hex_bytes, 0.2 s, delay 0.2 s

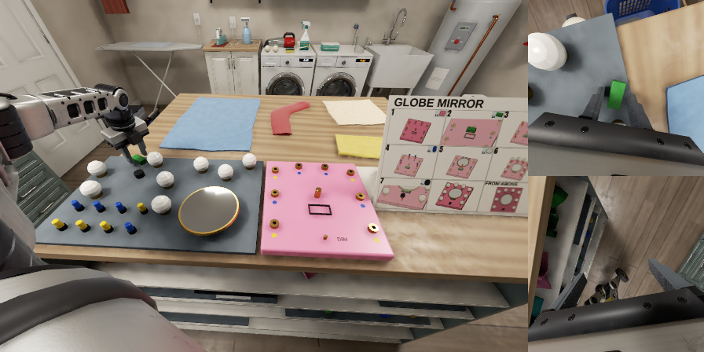R 464 335 -66, 15 98 9, 53 0 -85, 110. L -435 411 545, -15 98 9, 52 0 86, 40. Base. Head 28 43. Camera 1351, 0 68 73, 100 0 0

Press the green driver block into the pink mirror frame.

8008008008008008000008007FF805800800800A26800800800800800
